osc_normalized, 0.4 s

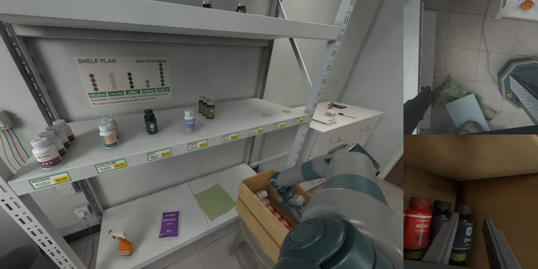R 125 -753 355, -68 -10 -72, -72 20 66, 40. L 503 549 1105, 0 0 -100, 0 -100 0, 128. Base. Head -40 28. Camera 123 -60 1108, 68 -57 -46, -64 -77 0

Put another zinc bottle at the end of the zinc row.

[-0.150, -0.022, -0.245, -0.007, -0.010, 0.011, 0.37, 0.000, 0.000, 0.000, 0.000, 0.000, 0.000, -1.00, 0.000, 0.000, 0.000, 0.000, 0.000]
